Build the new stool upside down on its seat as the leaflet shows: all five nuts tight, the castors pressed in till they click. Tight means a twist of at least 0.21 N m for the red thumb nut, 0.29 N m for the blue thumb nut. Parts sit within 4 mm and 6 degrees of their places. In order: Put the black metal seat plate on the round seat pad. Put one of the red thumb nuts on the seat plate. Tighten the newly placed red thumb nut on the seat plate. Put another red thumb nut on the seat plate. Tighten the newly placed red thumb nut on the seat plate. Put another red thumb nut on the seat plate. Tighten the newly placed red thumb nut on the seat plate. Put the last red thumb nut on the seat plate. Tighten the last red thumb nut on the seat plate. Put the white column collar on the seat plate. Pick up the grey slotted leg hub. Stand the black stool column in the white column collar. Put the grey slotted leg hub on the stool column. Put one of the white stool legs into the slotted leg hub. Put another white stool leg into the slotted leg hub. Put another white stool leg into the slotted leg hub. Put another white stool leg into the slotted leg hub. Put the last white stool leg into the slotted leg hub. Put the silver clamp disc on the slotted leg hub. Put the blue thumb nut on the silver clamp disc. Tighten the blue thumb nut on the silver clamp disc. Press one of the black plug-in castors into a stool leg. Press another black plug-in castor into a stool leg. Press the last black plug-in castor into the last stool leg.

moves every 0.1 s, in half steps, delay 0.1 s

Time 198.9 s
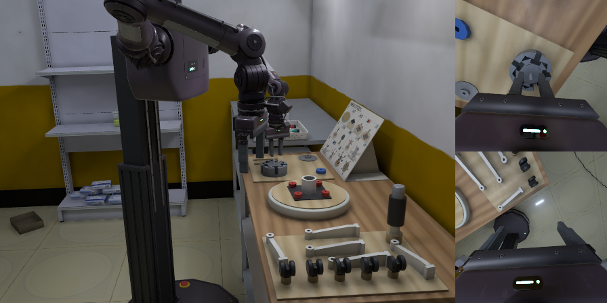C517 R514587515500600500462500408110e447485505 L548646710500600500406500466030e512520744

L496500507
hold
hold
hold
hold
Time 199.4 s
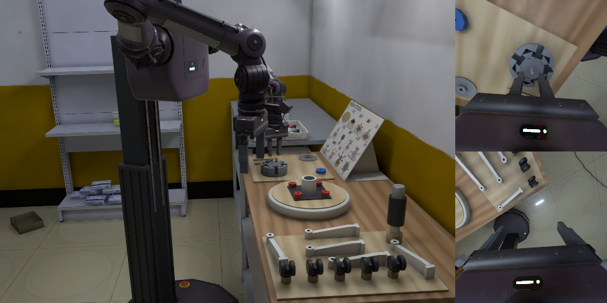C517 R514587515500600500462500408110e447485505 L548646713500600500406500465030e511520745

L497498497
hold
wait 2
L496522499
L496542499
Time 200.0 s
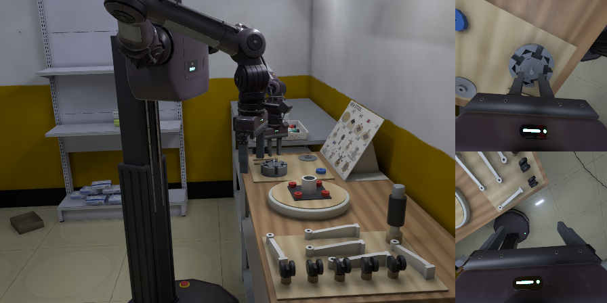C517 R514587515500600500462500408110e447485505 L548646712500600500406500465030e511520745

L497542500
L497532500
L499516499
L497502500
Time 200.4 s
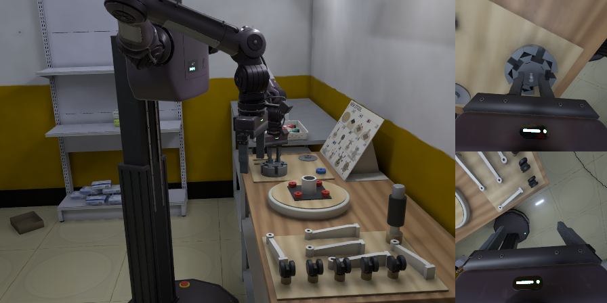C517 R514587515500600500462500408110e447485505 L547655712500600500406500465030e517523742

hold
L497498500500500500470
hold
hold
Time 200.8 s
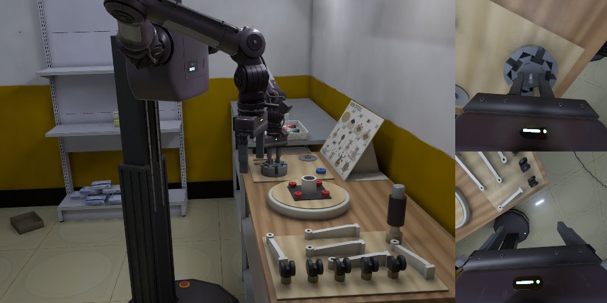C517 R514587515500600500462500408110e447485505 L547656712500600500406500465030e518523741

hold
hold
hold
hold
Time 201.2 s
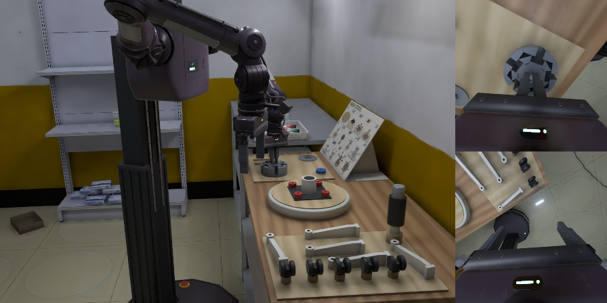C517 R514587515500600500462500408110e447485505 L547656712500600500406500465009e518523741

hold
L497478500
L499458499
L500446497
L497442492
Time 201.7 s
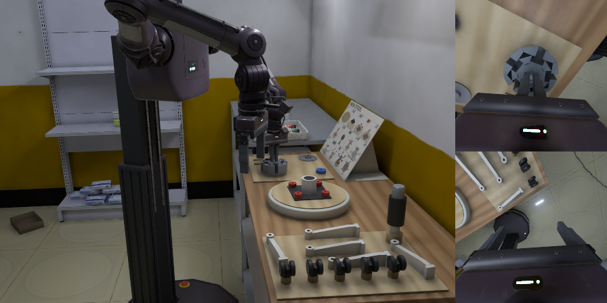C517 R514587515500600500462500408110e447485505 L547652712500600500406500465009e515521743

L498448470
L500458452
L500470452
L500482463
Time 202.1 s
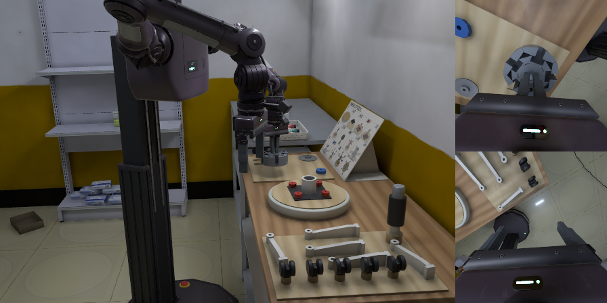C517 R514587515500600500462500408110e447485505 L547641706500600500406500465009e510519745

L497490480
hold
hold
hold
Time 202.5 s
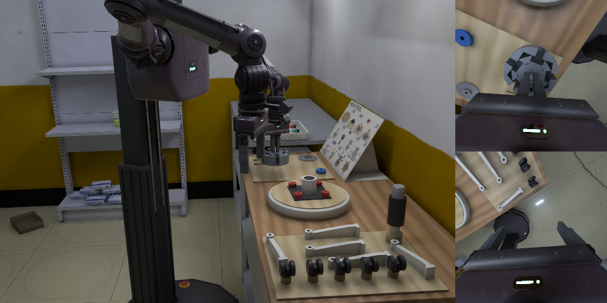C517 R514587515500600500462500408110e447485505 L547639701499600500406500465009e512519745

L499498499
B500498505
B500494515
L497496500 B500489526
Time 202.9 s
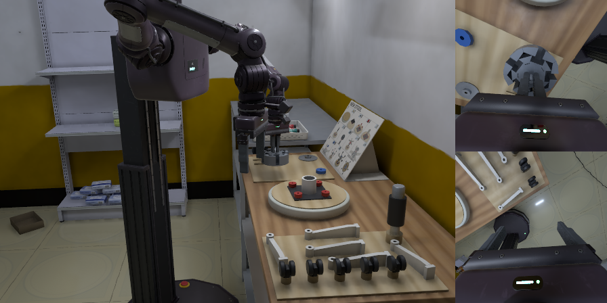C517 R515587515500600500462500407110e448485505 L547639702499600500407499465009e511519745

B500485536
B501481545
B501477553
B501474560
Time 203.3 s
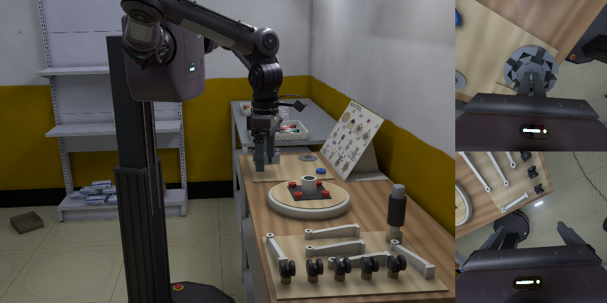C517 R524587518500600500472500404110e459485500 L537639707499600500411499455009e497519745

B502472567
B503471572
L499498499501500499500 B502469575
B502468577
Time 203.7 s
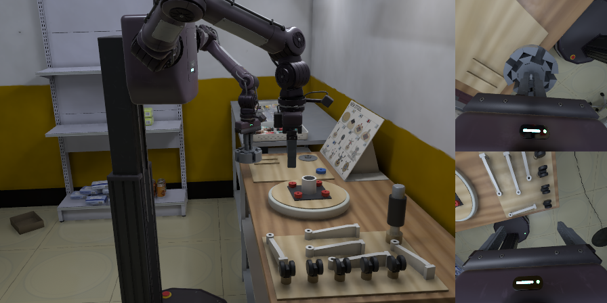C517 R542587525500600500492500400110e482485494 L516639712500600500422500438009e469519742

B502468578
B502468577
B502469574
B502471570
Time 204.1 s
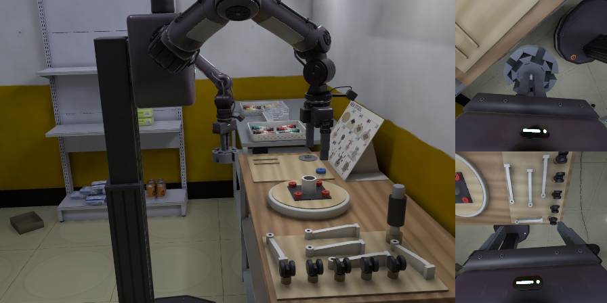C517 R561587538500600500516500401110e509485494 L491639713500600500439500421009e438519732

B502473565
B502475559
B501478552
B501483543
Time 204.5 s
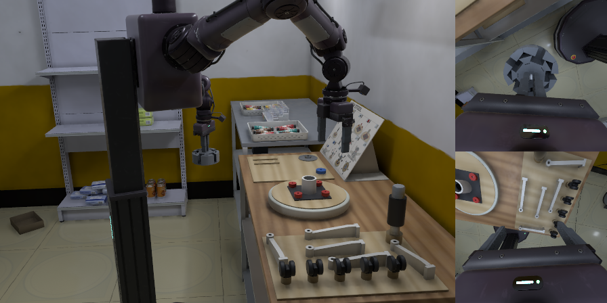C517 R574587552500600500536500407110e533485498 L470639710500600500456500410009e414519717

B500487533
B500490523
B500494513
hold
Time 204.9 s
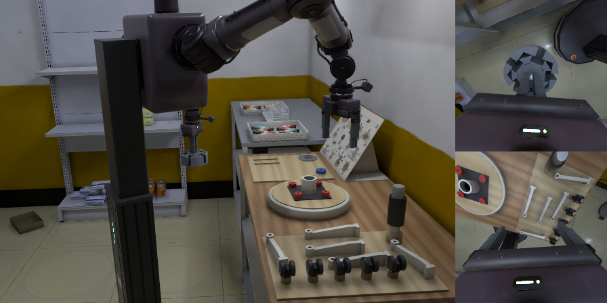C517 R579587560500600500546500411110e544485503 L459639706500600500466500406009e403519707

hold
hold
hold
hold
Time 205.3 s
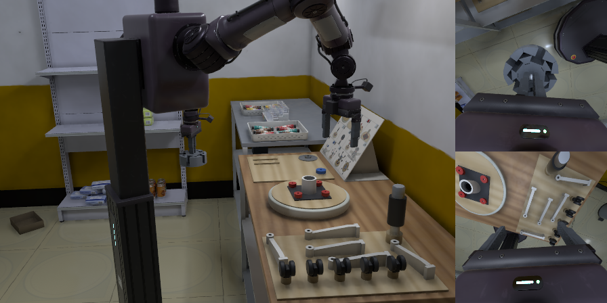C517 R580587561500600500546500411110e545485503 L458639706500600500467500406009e402519706

hold
hold
R501498493
R506496489501502499500
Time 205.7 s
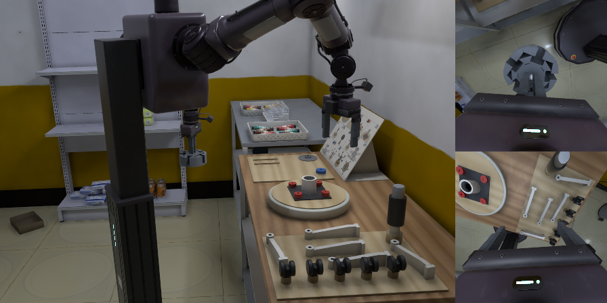C517 R580587561500600500546500411110e545485503 L458639706500600500467500406009e402519706

R511494480500506497500
R517492472500508497500
R523488466501508496500e487494487
R525488460503510494500e484492484
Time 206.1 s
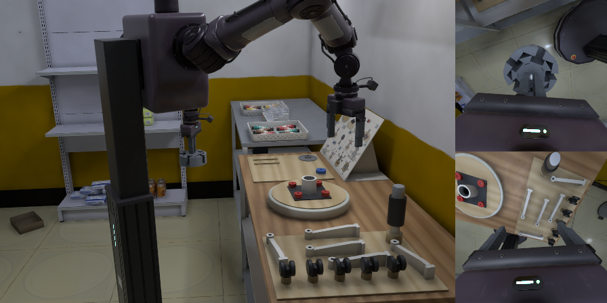C517 R583586556501600500542500409110e543486500 L458639706500600500467500406009e402519706

R525486452503512494500e483498477
R527486445501512493500e480502475
R528488441503514494500e479504473
R527488436503516494500e477506472
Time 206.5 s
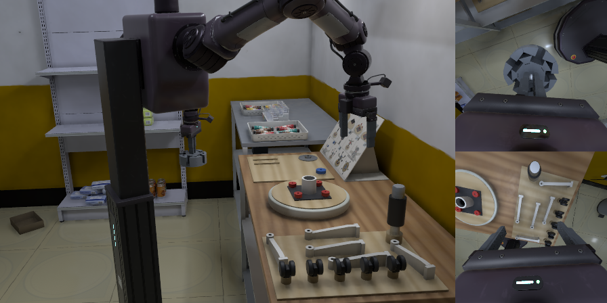C517 R589583546506600502534500406110e539485495 L458639706500600500467500406009e402519706

R524492433504516496500e476510468
R521496433506516494500e474516466
R517500432507518496500e472518466
R511506435508518497500e473524468
